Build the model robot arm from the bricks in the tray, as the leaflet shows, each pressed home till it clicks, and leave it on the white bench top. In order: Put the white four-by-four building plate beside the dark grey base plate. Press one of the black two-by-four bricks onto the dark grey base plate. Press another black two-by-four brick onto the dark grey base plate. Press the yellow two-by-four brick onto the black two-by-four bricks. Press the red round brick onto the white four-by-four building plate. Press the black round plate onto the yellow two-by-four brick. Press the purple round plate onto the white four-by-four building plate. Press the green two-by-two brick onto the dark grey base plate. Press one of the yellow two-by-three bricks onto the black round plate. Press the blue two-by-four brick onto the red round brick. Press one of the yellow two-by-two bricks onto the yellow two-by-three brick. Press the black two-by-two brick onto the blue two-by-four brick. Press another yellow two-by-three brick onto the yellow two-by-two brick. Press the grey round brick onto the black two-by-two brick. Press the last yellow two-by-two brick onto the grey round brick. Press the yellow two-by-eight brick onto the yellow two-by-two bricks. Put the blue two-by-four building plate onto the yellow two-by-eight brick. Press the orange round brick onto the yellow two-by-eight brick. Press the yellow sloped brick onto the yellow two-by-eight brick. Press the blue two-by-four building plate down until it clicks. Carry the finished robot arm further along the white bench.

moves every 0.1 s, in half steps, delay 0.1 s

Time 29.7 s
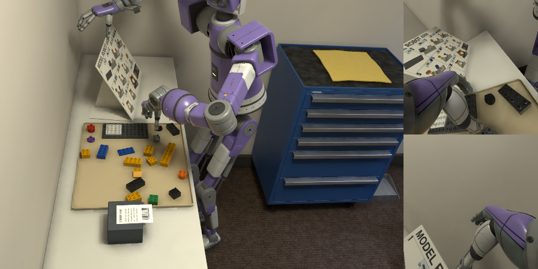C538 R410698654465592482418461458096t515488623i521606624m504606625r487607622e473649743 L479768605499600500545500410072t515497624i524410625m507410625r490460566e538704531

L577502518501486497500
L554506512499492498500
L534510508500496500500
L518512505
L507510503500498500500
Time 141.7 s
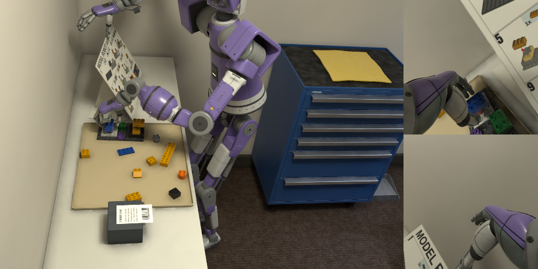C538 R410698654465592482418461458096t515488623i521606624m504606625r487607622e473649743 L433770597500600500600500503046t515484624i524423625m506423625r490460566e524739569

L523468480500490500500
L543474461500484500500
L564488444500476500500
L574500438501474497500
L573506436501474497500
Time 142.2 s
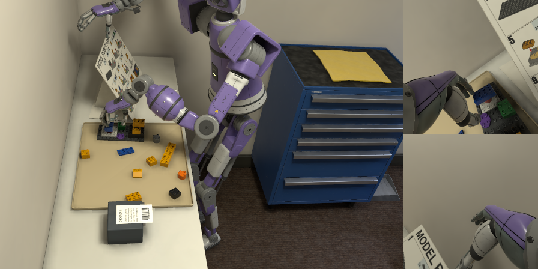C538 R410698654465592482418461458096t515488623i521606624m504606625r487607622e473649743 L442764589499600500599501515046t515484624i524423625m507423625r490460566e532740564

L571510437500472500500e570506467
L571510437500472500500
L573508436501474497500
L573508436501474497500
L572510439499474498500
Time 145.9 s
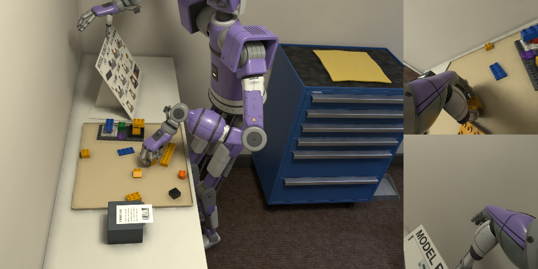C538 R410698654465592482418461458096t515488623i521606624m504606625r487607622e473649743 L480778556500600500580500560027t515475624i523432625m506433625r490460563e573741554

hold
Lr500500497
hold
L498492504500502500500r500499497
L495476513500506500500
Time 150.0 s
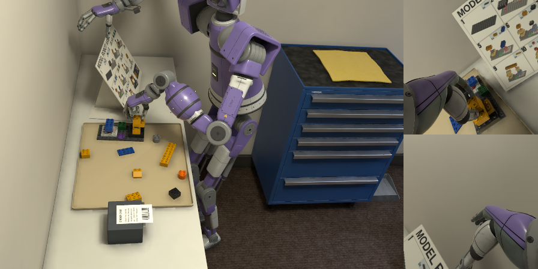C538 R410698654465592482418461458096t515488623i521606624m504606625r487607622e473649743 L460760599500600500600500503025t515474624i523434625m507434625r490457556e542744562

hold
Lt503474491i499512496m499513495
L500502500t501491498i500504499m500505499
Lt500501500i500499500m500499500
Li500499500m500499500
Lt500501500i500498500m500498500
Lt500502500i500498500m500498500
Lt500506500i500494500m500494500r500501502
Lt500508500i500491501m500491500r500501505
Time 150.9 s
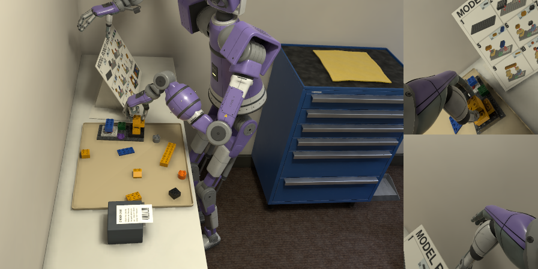C538 R410698654465592482418461458096t515488623i521606624m504606625r487607622e473649743 L460760599500600500600500503031t515477624i524431625m507431625r490457556e542744562

Lt500506500i500493500m500493500r500503506
Lt500502500i500497500r500502507
Lr500501505
Lr500500504
hold
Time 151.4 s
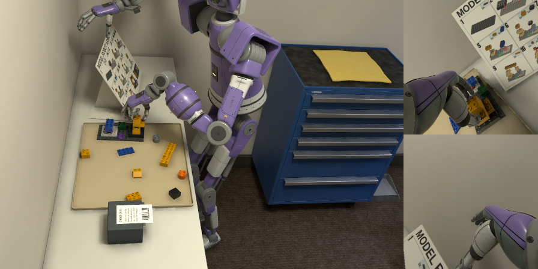C538 R410698654465592482418461458096t515488623i521606624m504606625r487607622e473649743 L460760599500600500600500503046t515484624i524423625m507423625r490460564e542744562

hold
L500498500
L500494500
L501488497
L507478488500504500500e498488479
L515470473500508500500
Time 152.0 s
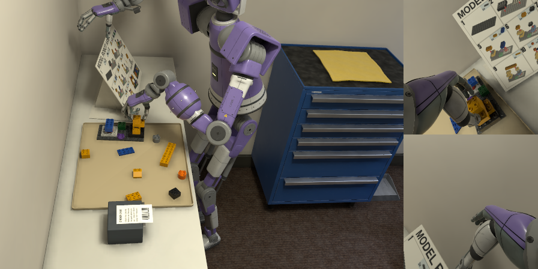C538 R410698654465592482418461458096t515488623i521606624m504606625r487607622e473649743 L460759599500600500600500503045t515484624i524423625m507423625r490460566e541743562

L528480445500516500500
L539494423500522500500
L544506415502526499500
L545512414502526499500
L545516414500526500500
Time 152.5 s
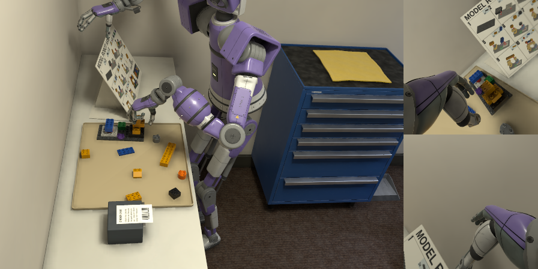C538 R410698654465592482418461458096t515488623i521606624m504606625r487607622e473649743 L469755583500600500599500486045t515484624i524423625m507423625r490460566e554736548

L544516415500526500500
L544516415500526500500
L545516414500526500500
L543516418500526500500
L542516416500526500500
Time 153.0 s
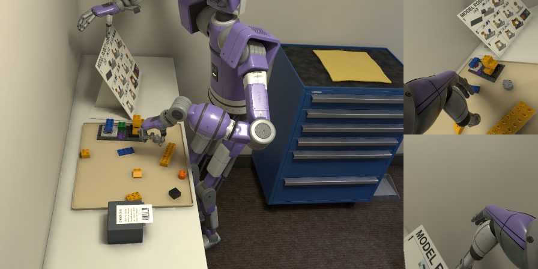C538 R410698654465592482418461458096t515488623i521606624m504606625r487607622e473649743 L481760559500600500592500462045t515484624i524423625m507423625r490460566e575720536

L544516415501526497500
L545516414501526497500
L543516418500526500500
L543516418500526500500
L545516416499526498500
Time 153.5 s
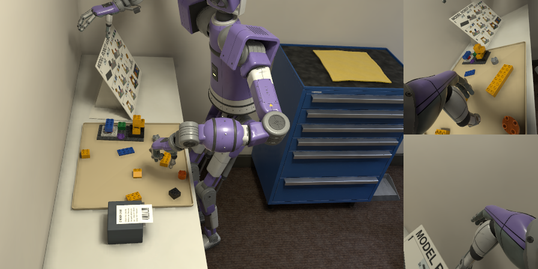C538 R410698654465592482418461458096t515488623i521606624m504606625r487607622e473649743 L493764536500600500580500440045t515484624i524423625m507423625r490460566e583711532

L543516420499524498500
L534518436500520500500
L522520458498514501500
L512518475497508499500
L504514488499504498500
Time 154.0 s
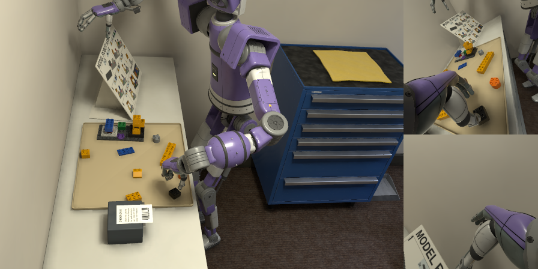C538 R410698654465592482418461458096t515488623i521606624m504606625r487607622e473649743 L504769517499600501567501426045t515484624i524423625m507423625r490460566e580711532

L502508496499502498500
hold
hold
hold
L500518500
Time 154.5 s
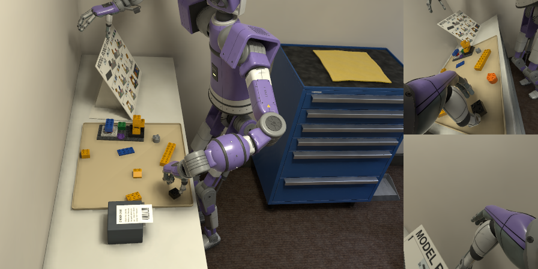C538 R410698654465592482418461458096t515488623i521606624m504606625r487607622e473649743 L504771516500600500565500424045t515484624i524423625m507423625r490460566e579712532

L499534498500498500500
L500534500
L500522500
L500512500
hold
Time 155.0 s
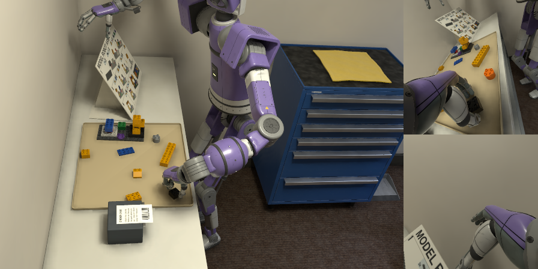C538 R410698654465592482418461458096t515488623i521606624m504606625r487607622e473649743 L505777515500600500566500425045t515484624i524423625m507423625r490460566e578715533

L500502500
hold
hold
hold
Lt500495500i500505500m500505500
hold
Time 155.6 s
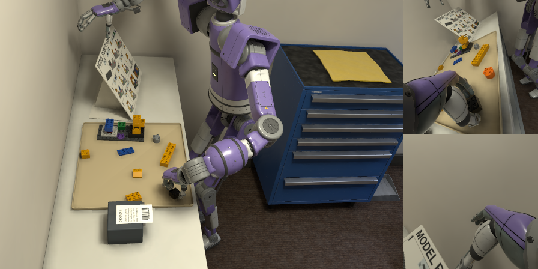C538 R410698654465592482418461458096t515488623i521606624m504606625r487607622e473649743 L504778515500600500566500425045t515483624i524423625m507423625r490460566e578715533

Lt500495500m500505500
Lt500496500i500504500m500505500
Lt500496500i500504500m500505500
Lt500496500i500504500m500505500
Lt500496500i500505500m500506500
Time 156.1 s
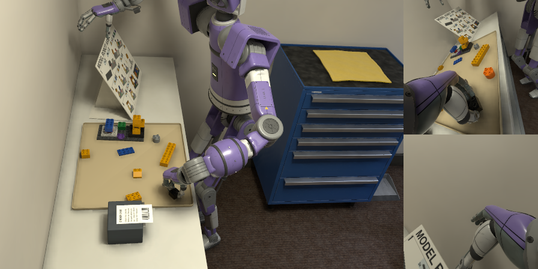C538 R410698654465592482418461458096t515488623i521606624m504606625r487607622e473649743 L504778515500600500566500425030t515477624i524431625m507431626r490460566e578715533

Lt500501500m500501500
Lt500497499i500501500m499502499
Lt500490498i499502499m499504498r500500499
Lt501484497i499504499m499506498r500500497
Lt501484496i499506498m500507497
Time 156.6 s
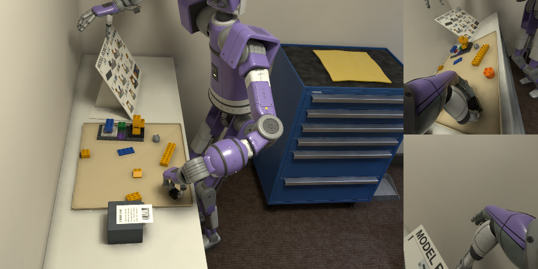C538 R410698654465592482418461458096t515488623i521606624m504606625r487607622e473649743 L504778515500600500566500425028t515476624i523433625m506433625r490460565e578715533

Li499507498m500508497r500500497
Lr500500497
hold
Lr500500497
hold
L496492505500498500500r500499497
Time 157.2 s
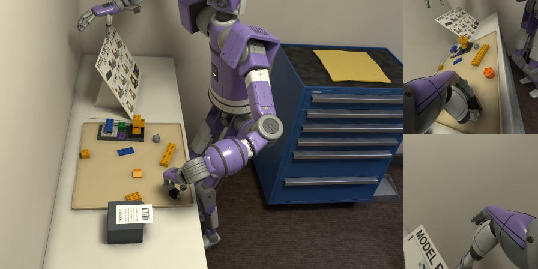C538 R410698654465592482418461458096t515488623i521606624m504606625r487607622e473649743 L504778515500600500566500425027t515475624i523433625m506433625r490460560e578715533

L487478513500494500500
L471472532500490500500
L452476557500484500500r500499498
L439482570500478500500
L434484577500476500500
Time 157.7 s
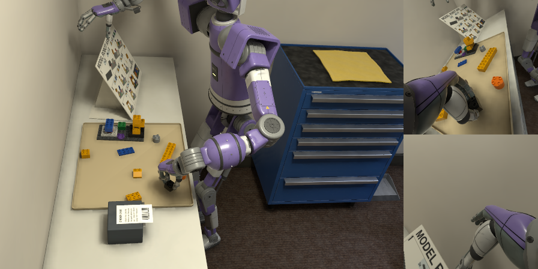C538 R410698654465592482418461458096t515488623i521606624m504606625r487607622e473649743 L498773523500600500572500430027t515475624i523433625m506433625r490458557e579715533

L434486577501478502500
L435486575501478502500
L435486575500476500500
L434486577500476500500
L435486575501478502500
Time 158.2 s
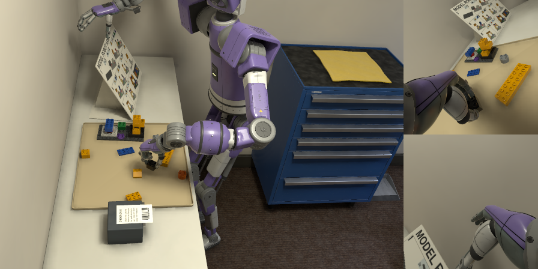C538 R410698654465592482418461458096t515488623i521606624m504606625r487607622e473649743 L480769543501600499585499448027t515475624i523433625m506433625r490458556e571721535

L434486577501476502500
L435486575501476502500
L435484578501476502500
L434486577500476500500
L434486577500478500500
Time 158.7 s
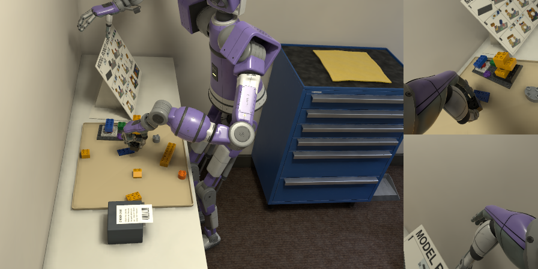C538 R410698654465592482418461458096t515488623i521606624m504606625r487607622e473649743 L461765564500600500595500468027t515475624i523433625m506433625r490458556e555730542

L435486575500478500500
L435486575498476501500
L435486575498476501500t500486497r500499500
L435486575500478500500
L444492567500480500500
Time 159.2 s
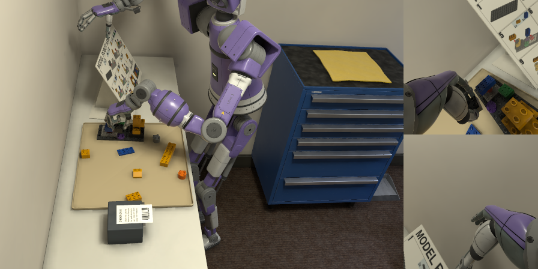C538 R410698654465592482418461458096t515488623i521606624m504606625r487607622e473649743 L443761585500600500600500490027t515475624i523433625m506433625r490458556e533736557

L459502550498486501500
L474508530499492503500
L487512513501496502500
L495512506
L499508503
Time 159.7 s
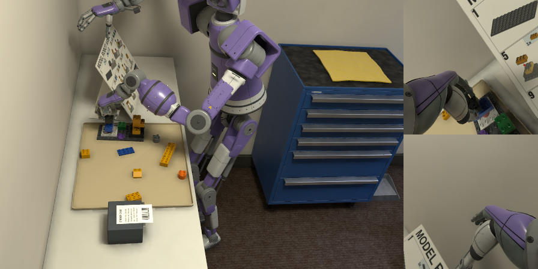C538 R410698654465592482418461458096t515488623i521606624m504606625r487607622e473649743 L432762597500600500600500502027t515475624i523433625m506433625r490457556e522737568

hold
hold
hold
L500508500500498500500
L500514500
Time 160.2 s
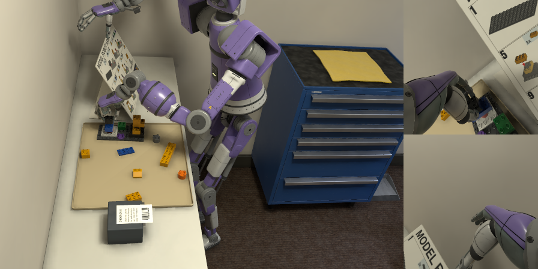C538 R410698654465592482418461458096t515488623i521606624m504606625r487607622e473649743 L432763597500600500600500502027t515475624i523433625m506433625r490457556e522737568

L501510502500498500500
L500504500
hold
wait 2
L497504502500496500500
L495504503500492500500
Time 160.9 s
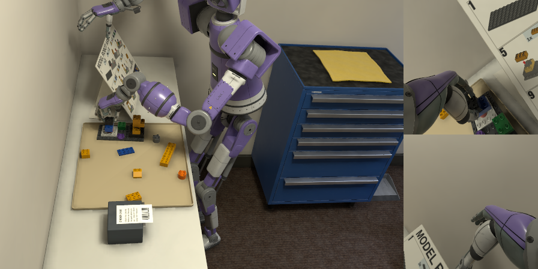C538 R411698654465592482418461458096t515488623i521606624m504606625r487607622e473649743 L432764597500600500600500504027t514475624i523433625m506434625r490457556e522738569

hold
L500502500
hold
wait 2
L499502498500498500500
L497504499
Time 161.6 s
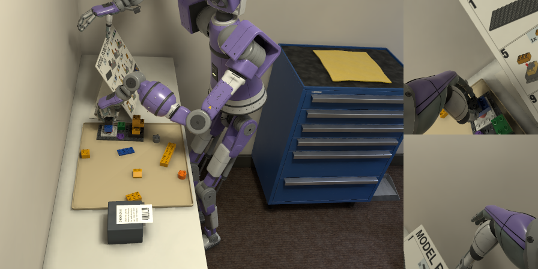C538 R410698654465592482418461458096t515488623i521606624m504606625r487607622e473649743 L432764597500600500600500507027t514475624i523433625m506433625r490457556e522738570

L496504498500498500500
L496502498
L499502496
L502502496
L504502499t502485496i500506499m500507498
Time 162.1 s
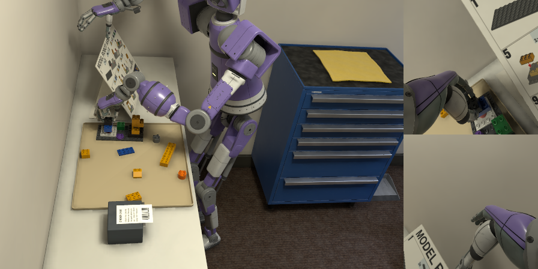C538 R410698654465592482418461458096t515488623i521606624m504606625r487607622e473649743 L431764597500600500600500509027t514475624i523433625m506433625r490457556e522738570

L507502503
L503504505
L497504507
L496502505
L496502501
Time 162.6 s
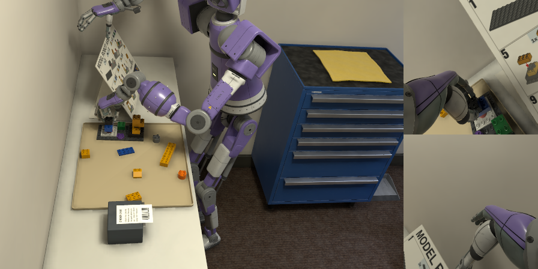C538 R411698654465592482418461458096t515488623i521606624m504606625r487607622e473649743 L432764598499600500600501509027t514475624i524433625m507433625r490457556e522738570

hold
L501502497
hold
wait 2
L499504498499498498500t503476493i498511497m499512496r500500501
L498504497499496498500t505466487i498516495m499517493
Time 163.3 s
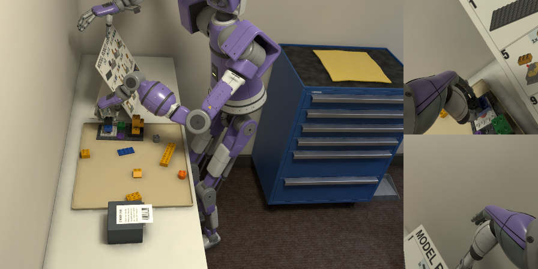C538 R410698654465592482418461458096t515488623i521606624m504606625r487607622e473649743 L432764598500600500600500509027t514475624i524433625m507433625r490457556e522738570

L498510497t505465487m499518493
L501516497i498516495r500500499
L501520497t505465486
L501522497
L501522497
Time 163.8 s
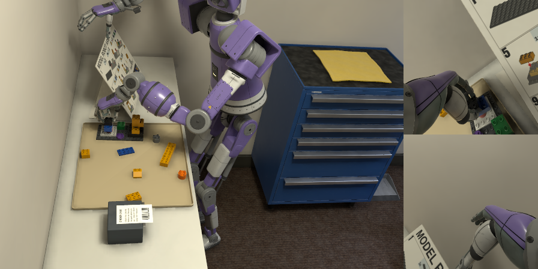C538 R411698654465592482418461458096t515488623i521606624m504606625r487607622e473649743 L431765597499600500599501510025t515475624i524435625m507434625r490457556e522738571

L501520497
L501512497
L501504497
hold
L502504499
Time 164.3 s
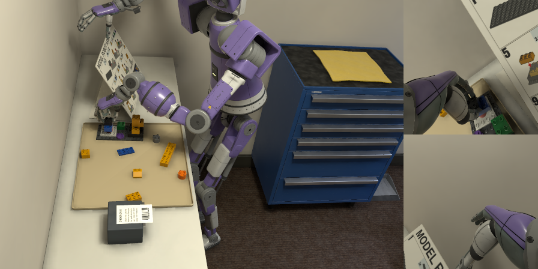C538 R410698654465592482418461458096t515488623i521606624m504606625r487607622e473649743 L431765597500600500599500510025t515475624i524435625m507434625r490457556e522738571

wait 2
Lt503473491i498512496m498514494
Lt501490498i499504499m499505499
L499504498t500501500i500499500m500499500
Lt500501500i500499500m501499500
Lt500501500i500498500m501498500
Lt500501500i500498500m500498500
Lt500505500i500494500m500494500r500501502
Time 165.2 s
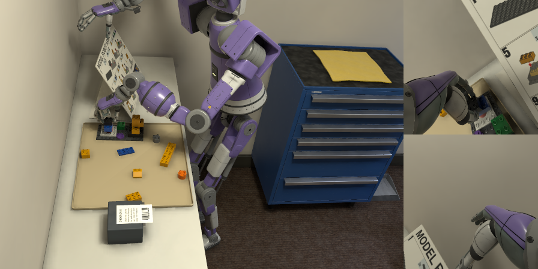C538 R410698654465592482418461458096t515488623i521606624m504606625r487607622e473649743 L431765597500600500599500510030t514477624i524432625m507432626r490457556e522738571

Lt501510500i500489500m499490500r500501505
Lt501514500i500485500m499486500r500503506
Lm499488500r500502507
Lt500506500r500501505
Lt500501500r500500504
